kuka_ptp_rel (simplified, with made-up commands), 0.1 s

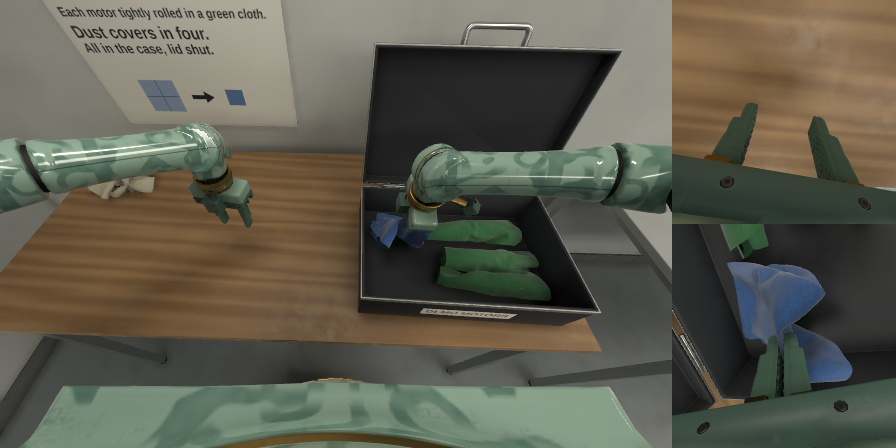R joints 86 39 -104 107 86 -82 13, 474 -170 142, 25 -1 -97, -97 6 -25, 3. L joints 84 44 -100 93 107 -88 66, 482 240 137, -1 0 -100, -19 -98 0, 50. Torso joints 400. Base. Head 0 54. Camera 119 0 627, 58 0 -81, 0 -100 0

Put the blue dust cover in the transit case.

R: PTP_REL {A1 -0.07, A2 0.09, A3 -0.07, A4 0.31, A5 -0.18, A6 -0.04, A7 0.28}
R: GRIP(2.6)
